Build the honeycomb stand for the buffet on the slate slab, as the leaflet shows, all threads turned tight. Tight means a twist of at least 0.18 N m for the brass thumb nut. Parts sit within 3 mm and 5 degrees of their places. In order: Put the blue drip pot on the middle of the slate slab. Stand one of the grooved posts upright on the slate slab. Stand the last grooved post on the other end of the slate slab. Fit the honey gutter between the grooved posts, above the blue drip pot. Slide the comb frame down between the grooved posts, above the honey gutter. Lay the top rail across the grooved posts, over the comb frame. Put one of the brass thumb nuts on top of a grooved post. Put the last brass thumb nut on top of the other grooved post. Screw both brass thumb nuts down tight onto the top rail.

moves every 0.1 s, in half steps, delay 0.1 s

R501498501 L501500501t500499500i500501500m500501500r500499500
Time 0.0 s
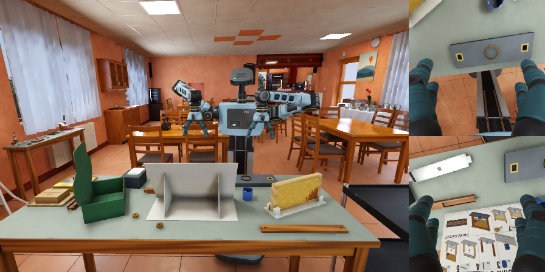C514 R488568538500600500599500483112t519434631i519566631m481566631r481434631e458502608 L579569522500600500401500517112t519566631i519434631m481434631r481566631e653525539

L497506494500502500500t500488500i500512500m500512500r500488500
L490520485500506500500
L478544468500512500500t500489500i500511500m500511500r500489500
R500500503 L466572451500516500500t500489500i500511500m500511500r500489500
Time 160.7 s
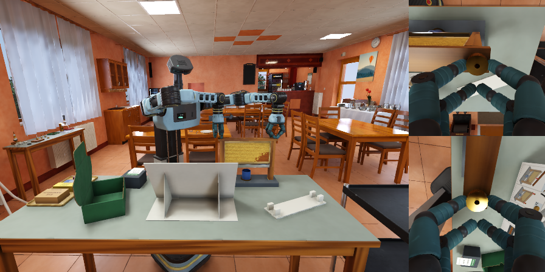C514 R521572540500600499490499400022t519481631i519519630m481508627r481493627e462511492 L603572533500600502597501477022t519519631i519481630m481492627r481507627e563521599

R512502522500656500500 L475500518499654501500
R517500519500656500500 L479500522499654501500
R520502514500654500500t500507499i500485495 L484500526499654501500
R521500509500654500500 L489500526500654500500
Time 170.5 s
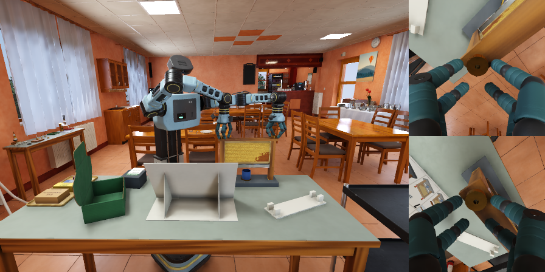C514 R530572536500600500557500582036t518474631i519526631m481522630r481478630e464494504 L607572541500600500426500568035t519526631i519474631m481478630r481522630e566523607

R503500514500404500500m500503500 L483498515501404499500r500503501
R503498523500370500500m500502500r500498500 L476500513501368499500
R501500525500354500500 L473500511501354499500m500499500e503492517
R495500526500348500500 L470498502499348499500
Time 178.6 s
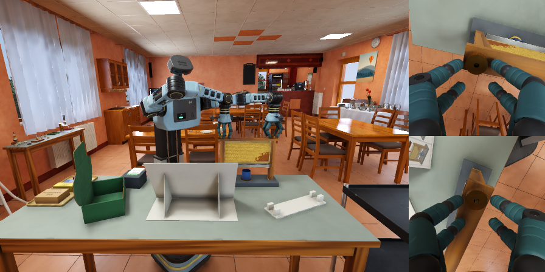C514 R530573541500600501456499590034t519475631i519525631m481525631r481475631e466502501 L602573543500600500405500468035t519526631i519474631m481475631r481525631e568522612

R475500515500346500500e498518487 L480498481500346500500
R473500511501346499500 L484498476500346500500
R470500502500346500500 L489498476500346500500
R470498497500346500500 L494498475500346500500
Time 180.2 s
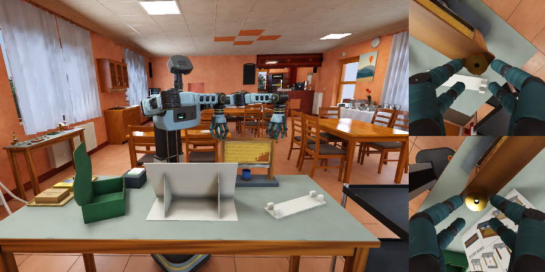C514 R523573535500600500580500440034t519475631i519525631m481525631r481475631e461517490 L607573535500600500570500572035t519526631i519474631m481475631r481525631e563522598

R521500498500346500500 L502498527500346500500e509494522
R521498504500354500500t500505500i500496500m500496500r500505500 L498498526500352500500t500495500i500505500m500504500r500495500e508490524
R513500504500394500500 L495500520500394500500t500491500
R506500503500440500500t500505500i500496500m500496500r500505500 L496498513500440500500t500496500i500505500m500504500
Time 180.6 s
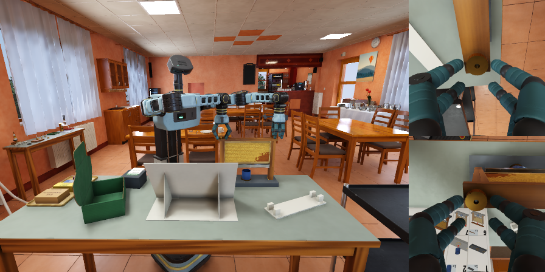C514 R527573535500600500598500520031t519477631i519524631m481524631r481477631e464519491 L609573538500600500492500600031t519524631i519476631m481476631r481523631e564520602

R500500500t499500500i500496500m500496500r500505500 Lt500496500i500505500m500504500r500495500
Rt500499500i500496500m500496500r500504500 Lt500501500i500501500m500504500r500496500
Ri500496500m500496500 Lm500504500
Rt500502500i500499500m500499500 Lt500498500i500504499m500501500
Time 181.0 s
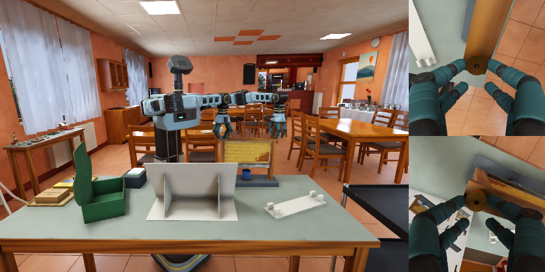C514 R528573535500600500593500537026t518478631i519520631m481520631r481481631e464520492 L609573539500600500476500597025t519520631i519479631m481480631r481519631e565520603

Rt500506499i500494498m500496499r500506498 Lt500494499i500509497m500505498r500494498
Rt500509497i500489496m500491497r500510496 Lt500491497i500514495m500510496r500490496
Rt500509497i500487495m500489496r500511495 Li500515495r500489496
Rt500509498i500486496m500491497r500509497 Lt500491497i500515495m500508497
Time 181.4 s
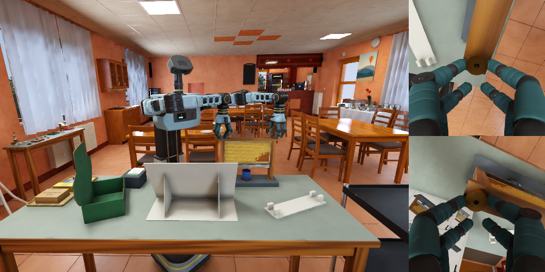C514 R528573535500600500593500537022t518480631i519519631m481514629r481489629e464520492 L609573539500600500475500597023t519519631i519480631m481487628r481511629e565520603

Lm500504499
Rt500509498
Rt500509497
hold
Rt500508497i500488496m500499500r500500501
Rm500499500
R493498499500526500500t500507498m500499500 L496498496500526500500
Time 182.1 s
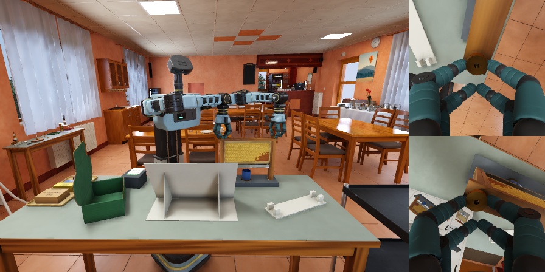C514 R528573535500600500593500537022t518481631i519519631m481508628r481494628e464520492 L609573539500600500476500597022t519519630i519480631m481492627r481507627e565520603

R486498498500572500500r500500499 L497498489500572500500
R479498496500616500500e486484492 L495500482500616500500
R475498501500642500500e486482492 L491500478500640500500
R473498505500652500500 L485498478500650500500
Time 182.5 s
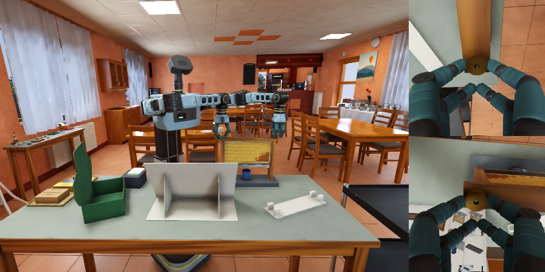C514 R526573534500600500600500496022t518480631i519519631m481508628r481493627e463519491 L609573537500600500517500599022t519519630i519481631m481492627r481507627e564521600

R473498511500654500500 L481498479500654500500
R478500515500654500500 L477498484499656499500
R481500520500654500500 L473498488499654499500
R485498522500654500500 L470498494500654500500
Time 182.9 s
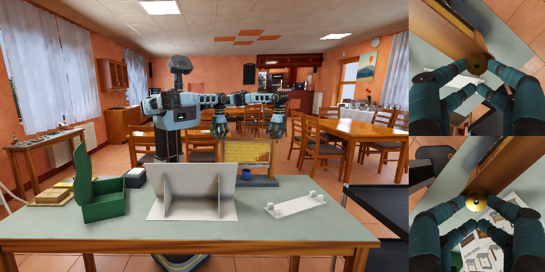C514 R522573536500600500562500421022t518480631i519519631m481508628r481493627e461516490 L606573534500600500586500551022t519519630i519481631m481492627r481507627e562521597

R491498524500656500500e506478511 L470498499500654500500
R496500524500656500500e510476515 L470500505500654500500
R501498525500656500500e513478518 L472498509500654500500
R506498525500654500500t500509497i500487495r500502499e515476522 L474498516500656500500
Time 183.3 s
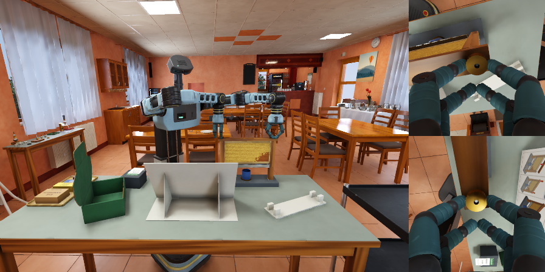C514 R521573540500600500468500405022t518480631i519519631m481508628r481493627e462512492 L602573534500600500590500457022t519519630i519481631m481492627r481507627e564521601

R510498521500654500500 L476498519501656501500
R516500518500654500500 L482498522501654501500
R519498512500656500500 L487498526501654501500
R520498508499656499500m500499499 L494498527499654501500
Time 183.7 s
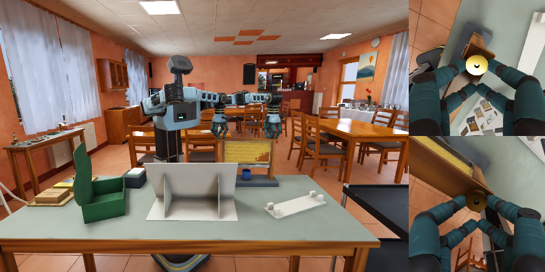C514 R524573543499600500412499453022t518481631i519519631m481508628r481494627e464509495 L599573536500600500534500406022t519519630i519481631m481492627r481507627e566521605

R523498502499656499500 L499500527499654501500
R521500498499654499500 L504500525500654500500
R520498491499654499500i499486495 L508498524500656500500
R517498485500654500500 L513498521500656500500
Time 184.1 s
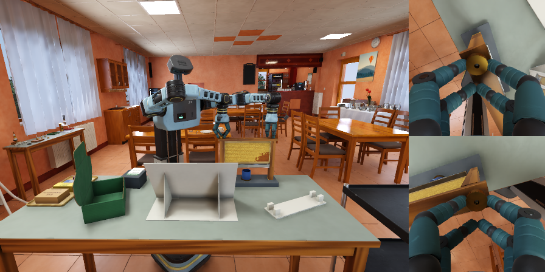C514 R528573543499600500408499538022t518481631i519519631m481508627r481494627e466506499 L600573541500600500450500413022t519519630i519481631m481492627r481507627e567522610

R515498481501656499500e499474516 L517498517501656501500
R509498479500656497500 L520498511500654500500
R505498477499654499500 L521498504500654500500
R499498475500654500500 L521500498500654500500
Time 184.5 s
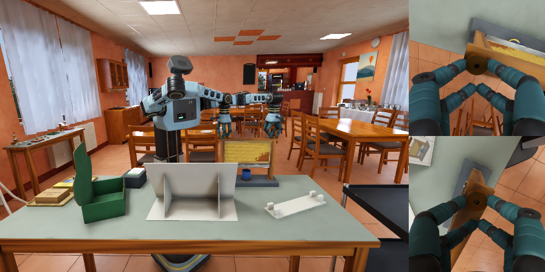C514 R530573540500600500481500598022t518481631i519519631m481508627r481494627e466500502 L604573543500600500400500494022t519519630i519481631m481492627r481507627e568523611

R494498478500654500500 L520500494500656500500
R491498480500628500500t500504499i500493498r500501500 L514498491500630500500t500496499i500507498
R493498487500582500500t500501500i500501500m500499500r500500501 L507498493500584500500t500501500i500499500m500499500r500501500
R494498494t500498500i500502500m500502500r500498500 Lt500502500i500498500m500498500r500502500
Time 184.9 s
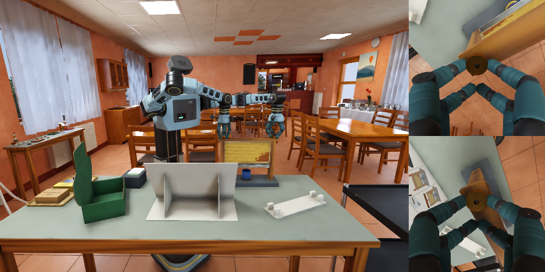C514 R530573537500600500548500588023t518480631i519519631m481508627r481494627e464497503 L607573542499600500419499559023t519519631i519480631m481492627r481507627e567524608

Rt500496500i500504500m500505500r500496500 Lt500504500i500496500m500496500r500504500
Rt500494500i500506500m500511502r500488502 Lt500506500i500494500m500489502r500512502
Rt500494500i500505500m500513503r500486503 Li500494500m500487503r500514503
Rt500498500i500503500m500511503r500487503 Lt500502500m500488503r500513503
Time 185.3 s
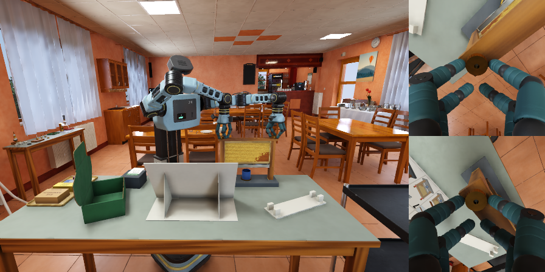C514 R530573536500600500557500582033t518475631i519524631m481514628r481487628e464495503 L607573542499600500426499568032t519524631i519476631m481486628r481513628e567524607

Rm500508502r500491502 Lm500492502r500509502
R499500504500474500500m500505501 L492498503500474497500i500501500m500495501e501492501
R503500508500428500500r500497501 L486498509500426497500m500497501r500503501
R505500518500384500500 L479498510500384500500
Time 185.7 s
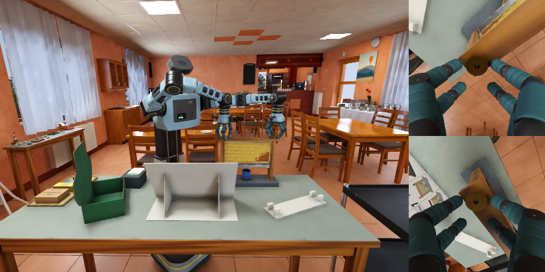C514 R530573537500600500551500586036t518474631i519526631m481524631r481476631e464496503 L607573542500600500422500562036t519526631i519473631m481476630r481524630e567523607

R502500524500360500500r500498500 L473498511500360500500
R496498524500350500500m500501500r500499500 L470498505500350500500
R491498524501348499500 L470498499500346500500
R485498522501346499500 L471498492500344500500
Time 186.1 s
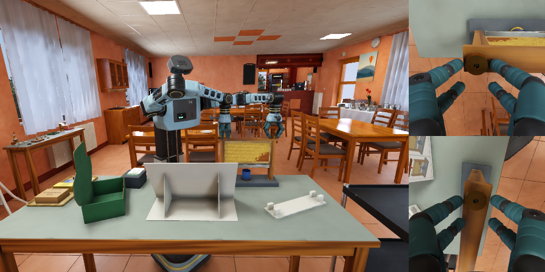C514 R531573540499600500476500597035t518474631i519526631m481525631r481475631e466500502 L603573543500600500401500490035t519525631i519474631m481475631r481525631e568523611

R481500520501346499500 L473498488500344500500
R476500516500346500500 L475498482500346500500
R473500511500346500500 L481498479500346500500
R472498506500346500500 L487498476500346500500e491492472
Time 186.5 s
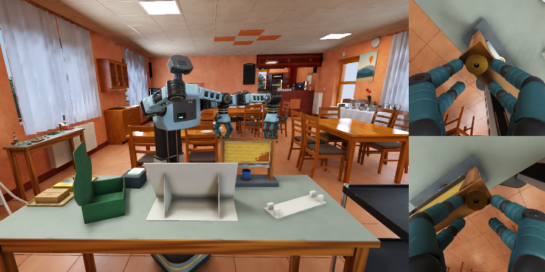C514 R528573543500600500410499544035t518474631i519526631m481525631r481475631e467505500 L600573541500600500444500417035t519525631i519474631m481475631r481525631e568522611

R472498501500346500500e488516481 L492500473501344499500
R472498495500346500500 L498498473501344499500
R473500488500344500500 L504498476501344499500
R476500485500344500500 L508498477499346499500
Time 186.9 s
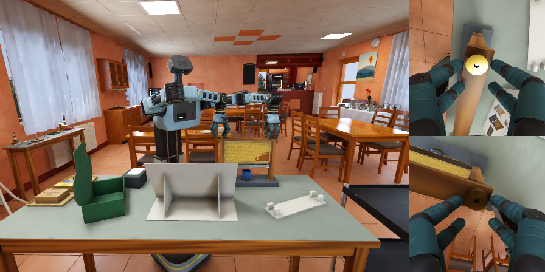C514 R524573543499600500409499460035t518474631i519526631m481525631r481475631e465508496 L599573537500600500529501404035t519525631i519474631m481473631r481525631e566521607

R480500481500346500500 L511498480499346499500t500499500
R484500476500346500500 L514500483499346499500m500508499
R491500472501346499500i500494499 L516500480499344499500m500513498
R499502469503344500500i500486498 L518502481499342499500m500520498
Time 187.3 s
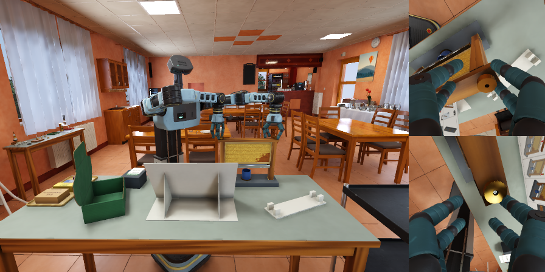C514 R520573541499600499472499404049t518474631i519540632m481525631r481475631e462512492 L602572536500600500591500459035t519526631i519474631m481460632r481534632e564521602

R511502471503342500500i500477498e497520492 L522506482499340499500m500522497r500489498
R526504478501340501500i500467498e504518498 L531510491499340499500m500524496r500492498
R541508483501338501500i500467496e509516503 L541514500499338499500m500521496r500497499
R542506488500340503500i500477495 L539512512500340500500m500509498r500501500
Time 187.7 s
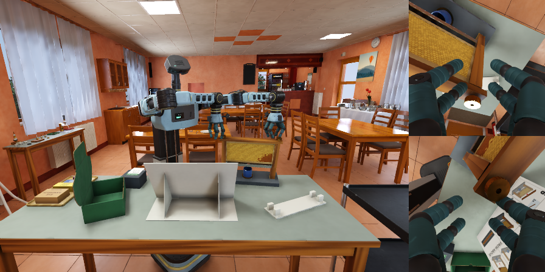C514 R519572536501600499555499416037t518474631i519527631m481525631r481475631e460515490 L604571534500600500590500544035t519525631i519474631m481482629r481524630e562522597

R529500489500342503500i500496499 L526506516499342499500m500506499r500502501
R521500490500344500500i500507502 L513504521501342499500i500493502m500510498
R518498498500344500500i500511503 L496496521500344497500m500495502
R511498505499370499500t500505500i500500502m500496500r500505500 L491494524500370497500t500502500i500504500m500500502r500495500
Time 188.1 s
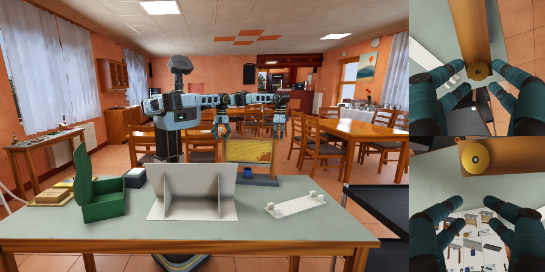C514 R526573534500600500600500490028t518474631i519518630m481525631r481475631e462518490 L609573536500600500523500597034t519526631i519475631m481484629r481526631e563522598

R506498508500416500500i500497501 L492496520499416499500
Rt500505500m500496500r500505500 Li500505500m500502501r500495500
Rt500505500m500496500r500505500 Li500505500r500495500
Rt500505500i500499500m500496500r500504500 Li500505500r500495500
